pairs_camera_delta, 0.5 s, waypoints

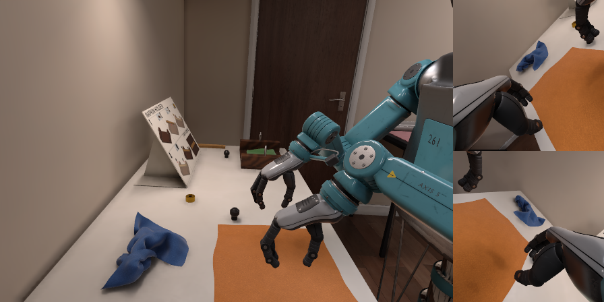R 121 135 740, -4 95 30, -100 -2 -8, 43, tips 15 18 124, 21 76 125, 4 76 126. L 121 199 532, -4 95 30, 100 6 -6, 44, tips 15 -17 124, 21 -76 125, 4 -76 126. Base. Camera 436, 4 -95 -30

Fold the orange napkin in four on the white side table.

R: position x=-3 y=+72 z=+26 rotation rx=+0.0 ry=+0.2 rz=+0.0 grip=+1 thumb thumb_x=+0 thumb_y=+0 thumb_z=+0 index index_x=+0 index_y=+0 index_z=+0 middle middle_x=+0 middle_y=+0 middle_z=+0 | L: position x=-4 y=+73 z=+27 rotation rx=+0.1 ry=+0.2 rz=-0.5 grip=+1 thumb thumb_x=+0 thumb_y=+0 thumb_z=+0 index index_x=+0 index_y=+0 index_z=+0 middle middle_x=+0 middle_y=-1 middle_z=+0 | base forward=+0 left=+0 turn_left=+0.0
